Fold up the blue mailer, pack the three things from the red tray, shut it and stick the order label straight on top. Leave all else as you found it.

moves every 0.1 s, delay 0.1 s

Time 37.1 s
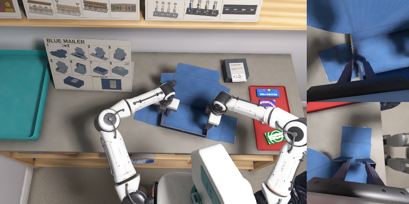C567 R574812356499600501467500406059e624708313 L519829374500600499594500467036e461740333

hold
hold
L500501501
L500508501502500504500
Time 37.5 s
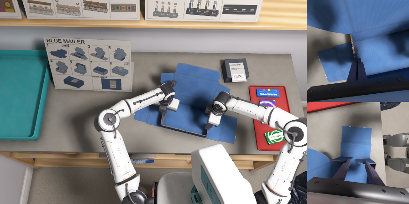C567 R574812356499600501467500406059e624708313 L519829374500600499594500467002e460740333

L500514501503500508500
L498515501
hold
L495514501502500505500
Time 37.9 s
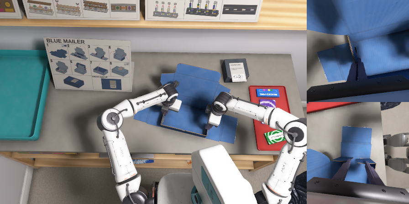C567 R574812356499600501467501406058e624708313 L520830374497600500594503467003e463740334

hold
hold
R501505493
R503498493499498499500
R512495494500487499500e520503497
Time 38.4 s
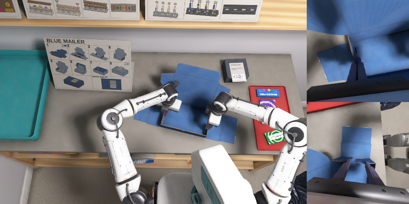C567 R574812355499600500467500406059e624708313 L520830374497600500594503467003e463740334

R523493496500475500500e535509497
R529496495500470500500e543515497
R529497494500470500500e545521497
R529500494499470500500e542525496
